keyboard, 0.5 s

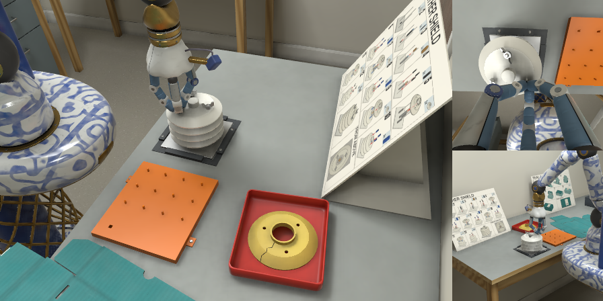R -128 509 672, 0 100 0, -76 0 -65, 1, tips 0 -8 145, 6 3 144, -7 8 145. Base. Camera 614, -4 69 72, 100 6 0

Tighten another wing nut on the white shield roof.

> r10 q37 z21 thumb 0 -6 1 index 6 3 1 middle -6 3 1
